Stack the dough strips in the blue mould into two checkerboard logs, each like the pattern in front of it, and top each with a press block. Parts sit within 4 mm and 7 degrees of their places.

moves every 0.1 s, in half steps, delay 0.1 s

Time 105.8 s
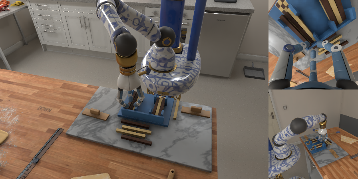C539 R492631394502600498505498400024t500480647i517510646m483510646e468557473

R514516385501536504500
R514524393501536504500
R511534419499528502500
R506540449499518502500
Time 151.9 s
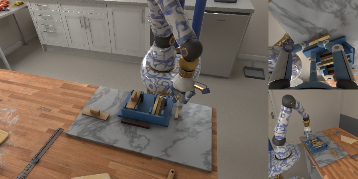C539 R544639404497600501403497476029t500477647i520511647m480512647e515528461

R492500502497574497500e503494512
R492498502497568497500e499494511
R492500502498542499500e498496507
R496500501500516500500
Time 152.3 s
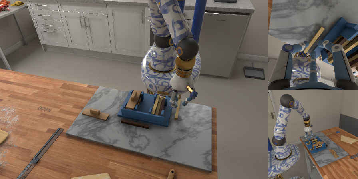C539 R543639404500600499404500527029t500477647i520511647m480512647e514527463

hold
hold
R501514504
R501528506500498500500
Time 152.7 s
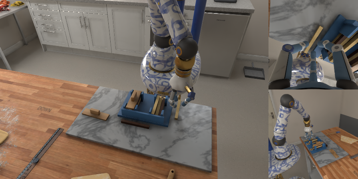C539 R543639404499600499404500530029t500477647i520511647m480512647e514527464

R501530504
R498522500
R498518500
R500516500t500504500i497499500m503498500
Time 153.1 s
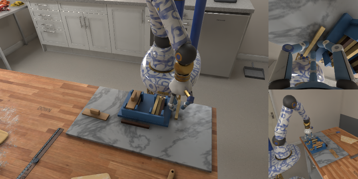C539 R542645405499600500404500529029t500477647i520511647m480512647e513529460

R500512500t500506500i495497500m505497500e492508492
R500508500t500506500e491506496
Rt500505500i495497500m505497500e496502499
Rt500503498i497498498m504498498
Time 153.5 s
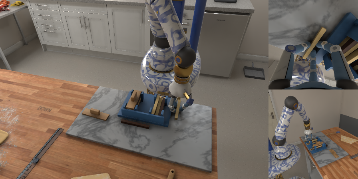C539 R543647405499600499404500529019t500483647i516509647m484509647e511531458

Rt500502498m503498498
Rt500504498i497497498m503497498
R500496500
R500478500500494500500i498498500m501498500
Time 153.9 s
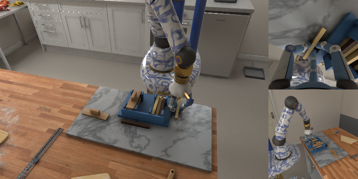C539 R543647405499600499404500529015t500484646i513508646m487508646e511531458

R500462500500486500500
R498458500500464500500
R498464499500442500500
R498472499502432501500
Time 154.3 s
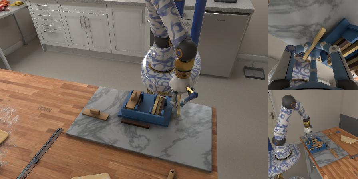C539 R542640405499600499400499510014t500484646i513508646m487508646e511529462

R500476500502430501500
R500476500502430501500
R498476500502430500500
R496478499500430500500
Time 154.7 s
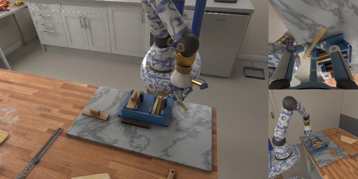C539 R542634405498600500409498459014t500484646i513508646m487508647e506530464

R496478499500430500500
R496478499502432501500
R493480498502432501500
R491482496502430501500
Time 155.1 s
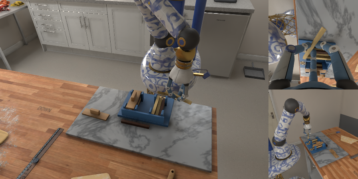C539 R541630405497600499441498420014t500484646i513508646m487508647e499533465

R486484495502430501500e458528490
R482490494502432501500e456534488
R480498495502432501500e458534488
R478500495502430501500
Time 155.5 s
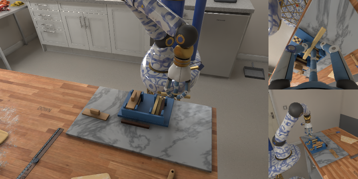C539 R538627403496600499488499401014t500484646i513508646m487508647e490539463

R478500493502430501500
R478502493504430501500
R480502493504430501500e466540488
R480502493502432501500e467540490
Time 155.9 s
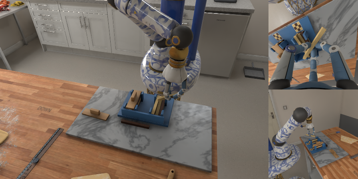C539 R533627402496600500539502408014t500484646i513508646m487508647e482546461

R480504495502432501500
R480506495504430501500
R480508495504430501500
R482512494502434500500e475538492
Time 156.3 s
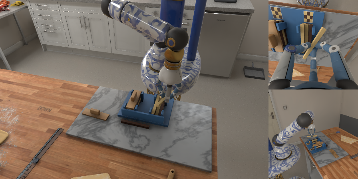C539 R528628401495600500583504444014t500484646i513508646m487508647e474556459

R486516495502442500500e477536491
R491512498502464501500e488522493
hold
hold
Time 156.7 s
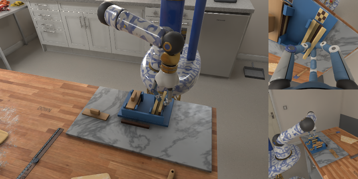C539 R526631400495600500595505469014t500484646i513508646m487508647e471561457

hold
R500508500
R498518499502500500500
R500522498
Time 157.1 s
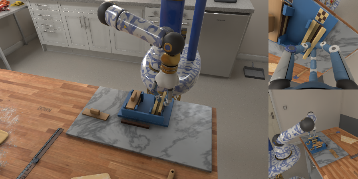C539 R525633400494600501595506469014t500484646i513508646m487508647e471562457

R502522500502500500500
R502518501
R500512500t500502499i500498499
Rt500501500i500499500m500499500
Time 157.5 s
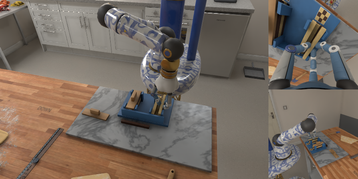C539 R526636400495600502595506470014t500484646i513508646m487508646e471563456

Rt500499500i501500500m500501500
R500498500t500499500i501501500m499501500
R502496500t500498499i502501500m498501500
Rt500498499i503502500m497502500
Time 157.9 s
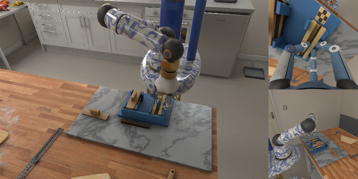C539 R526637400495600502595506469017t500482647i513508646m487509647e471564455

Rt500498500m497502500
hold
Ri502501500m498501500
R498496500m498500500
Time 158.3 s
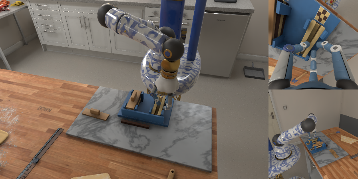C539 R526636400495600502595506469022t500480647i516510646m484511647e471563455

R498472499500506500500
R495448495502514500500t500502500i499499500m501498500e506482509
R480440486506536499500t500503499i498498499m503498499e510480508
R463446476510558498500t500501500i499499500m501499500e514478505
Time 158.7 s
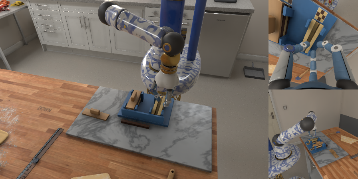C539 R524628399496600504590506457021t500482646i516510646m484509646e472560457

R448466466514570499500t500502499i498499499m502499499e514484497
R437488462515572500500t500500501i500500501m500500501e511494487
R434504461516572504500e510502481
R433510461516572506500
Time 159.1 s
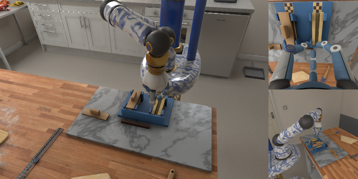C539 R513623392501599514562511422020t500482647i516509646m484509646e474558456

R436520460517572508500
R439530464517570510500
R447544468517570512500
R456554474518568514500
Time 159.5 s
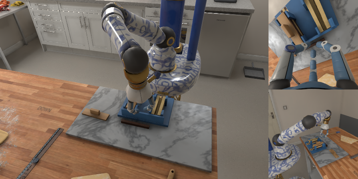C539 R500628385506596526513525404020t500482647i516509647m484509647e477561449

R473558484518558514500
R485554491514546513500
R495534497508526508500
hold
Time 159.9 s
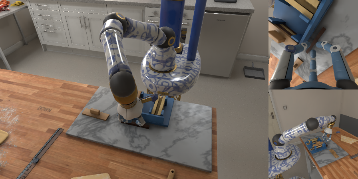C539 R495640382510593534473535411020t500482647i516509647m484509647e478568441

hold
R500500500
R500502500
R500516500498500499500
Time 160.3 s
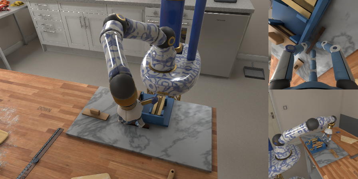C539 R495641382510593534472536411020t500482647i516509647m484509647e478569441

R500530502
R500532502
R500522500
R500512500
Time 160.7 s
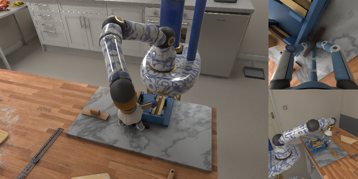C539 R495646382510594534472535411020t500482647i516509647m484509647e477571441

R500506500
R500504498
R499504494
R498502492t500500499m500501500
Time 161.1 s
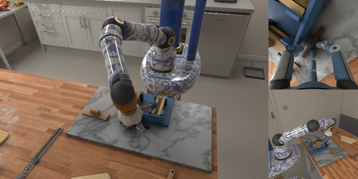C539 R495647382510594534472535411020t500482647i516508647m484508647e477572440

R498502490t500500499
R498502490m499503500
R498502490i500502500
R496502491
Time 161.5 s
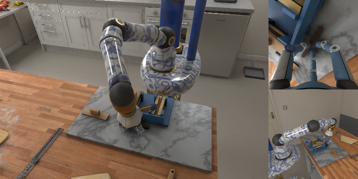C539 R494647380510594534472535411019t500481646i515508646m485508646e478573439

R496502491i501503501m499503501
R496500491
R498498490499500502500i501504501m498504501
R499488494497510505500
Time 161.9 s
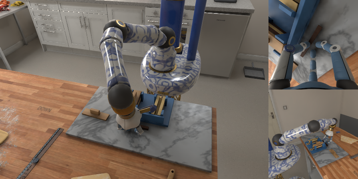C539 R493647378510594534472535411020t500481647i515508646m485508646e478574437

R500476498492524510500t500498500i504505501m495505501
R501472504490542517500t500496500i505502500m496502500
R501478506487556522500i503500500m497500500
R501482506485562520500m499499500
